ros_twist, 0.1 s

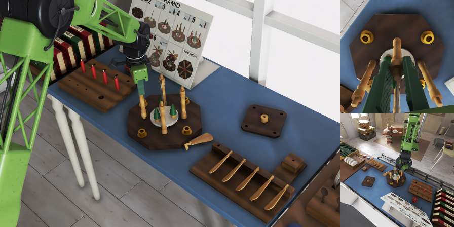R 879 -58 914, 0 0 -100, 79 61 1, 18. Base. Camera -194 -662 1950, 66 31 -68, 37 -93 -6

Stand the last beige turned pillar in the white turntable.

twist: {linear: {x: 0.000, y: -0.001, z: -0.015}, angular: {x: 0.00, y: 0.00, z: 0.00}}
gripper: {position: 0.000}
cmd_vel: {linear: {x: 0.000, y: 0.000}, angular: {z: 0.00}}
